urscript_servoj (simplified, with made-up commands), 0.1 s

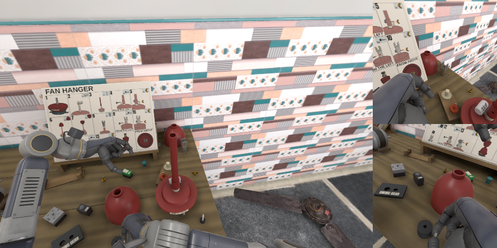R joints 9 35 -83 103 17 -62 69, 318 185 790, -22 44 -87, 89 45 1, 0, tips 18 36 106, 19 53 108, 7 45 63, -10 42 56, -22 42 51. L joints 51 45 -38 91 73 -89 12, 516 210 932, -14 -63 -76, -98 21 0, 45, tips 15 -5 123, 15 -87 121, 6 -44 74, -10 -40 66, -21 -39 60. Torso joints 500. Base. Head 0 36. Camera 121 1 1377, 81 0 -59, 0 -100 0
right: servoj([0.1526, 0.6040, -1.4528, 1.7988, 0.2893, -1.0826, 1.1975])
right: rq_move(255)
right: set_thumb([0.018, 0.036, 0.106])
right: set_index([0.019, 0.053, 0.108])
right: set_middle([0.007, 0.045, 0.063])
right: set_ring([-0.010, 0.042, 0.056])
right: set_little([-0.022, 0.042, 0.051])
left: servoj([0.8959, 0.7833, -0.6636, 1.5917, 1.2702, -1.5475, 0.2047])
left: rq_move(135)
left: set_thumb([0.015, -0.005, 0.123])
left: set_index([0.015, -0.087, 0.121])
left: set_middle([0.006, -0.044, 0.074])
left: set_ring([-0.010, -0.040, 0.066])
left: set_little([-0.021, -0.039, 0.060])
set_torso([0.500])
set_base([0.000, 0.000, 0.0000])
set_head([0.0017, 0.6273])

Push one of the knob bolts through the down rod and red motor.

right: servoj([0.2011, 0.6065, -1.4147, 1.8564, 0.3347, -1.0550, 1.2315])
right: rq_move(254)
right: set_thumb([0.018, 0.042, 0.104])
right: set_index([0.020, 0.047, 0.105])
right: set_ring([-0.011, 0.042, 0.056])
right: set_little([-0.022, 0.041, 0.051])
left: servoj([0.9931, 0.6994, -0.6057, 1.6451, 1.4090, -1.5923, 0.2858])
left: rq_move(174)
left: set_thumb([0.016, -0.015, 0.108])
left: set_index([0.017, -0.075, 0.107])
